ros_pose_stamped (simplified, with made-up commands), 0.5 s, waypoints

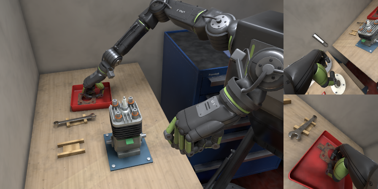R 343 -647 3, 0 0 -100, 89 -46 0, 5, tips 18 32 107, 19 59 108, 6 44 67, -10 41 60, -21 40 54. L 445 35 310, 0 1 -100, -79 61 0, 18, tips 17 -23 106, 17 -70 108, 6 -44 74, -10 -40 66, -21 -39 60. Base. Camera 748 266 706, -49 -65 -57, -80 60 0
right_pose: {position: {x: 0.3426, y: -0.6468, z: 0.0031}, orientation: {x: 0.855, y: 0.519, z: 0.001, w: 0.001}}
right_gripper: {position: 0.0046}
right_thumb: {thumb_x: 0.0180, thumb_y: 0.0319, thumb_z: 0.1069}
right_index: {index_x: 0.0186, index_y: 0.0593, index_z: 0.1078}
right_middle: {middle_x: 0.0063, middle_y: 0.0436, middle_z: 0.0672}
right_ring: {ring_x: -0.0098, ring_y: 0.0415, ring_z: 0.0598}
right_little: {little_x: -0.0213, little_y: 0.0403, little_z: 0.0544}
left_pose: {position: {x: 0.4451, y: 0.0350, z: 0.3103}, orientation: {x: -0.441, y: 0.898, z: 0.003, w: 0.003}}
left_gripper: {position: 0.0183}
left_thumb: {thumb_x: 0.0170, thumb_y: -0.0235, thumb_z: 0.1064}
left_index: {index_x: 0.0173, index_y: -0.0697, index_z: 0.1075}
left_middle: {middle_x: 0.0065, middle_y: -0.0438, middle_z: 0.0741}
left_ring: {ring_x: -0.0097, ring_y: -0.0403, ring_z: 0.0659}
left_little: {little_x: -0.0210, little_y: -0.0393, little_z: 0.0597}
base: {forward: 0.0000, left: 0.0000, turn_left: 0.000}

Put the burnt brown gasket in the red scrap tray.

right_pose: {position: {x: 0.3425, y: -0.6464, z: -0.0005}, orientation: {x: 0.857, y: 0.516, z: 0.002, w: 0.001}}
right_gripper: {position: 0.0025}
right_thumb: {thumb_x: 0.0178, thumb_y: 0.0329, thumb_z: 0.1060}
right_index: {index_x: 0.0186, index_y: 0.0574, index_z: 0.1068}
right_middle: {middle_x: 0.0063, middle_y: 0.0436, middle_z: 0.0665}
right_ring: {ring_x: -0.0098, ring_y: 0.0415, ring_z: 0.0597}
right_little: {little_x: -0.0209, little_y: 0.0403, little_z: 0.0546}
left_pose: {position: {x: 0.4453, y: 0.0349, z: 0.3103}, orientation: {x: -0.441, y: 0.897, z: 0.003, w: 0.003}}
left_gripper: {position: 0.0185}
left_thumb: {thumb_x: 0.0172, thumb_y: -0.0229, thumb_z: 0.1065}
left_index: {index_x: 0.0173, index_y: -0.0698, index_z: 0.1075}
left_middle: {middle_x: 0.0065, middle_y: -0.0439, middle_z: 0.0736}
left_ring: {ring_x: -0.0097, ring_y: -0.0404, ring_z: 0.0658}
left_little: {little_x: -0.0207, little_y: -0.0393, little_z: 0.0597}
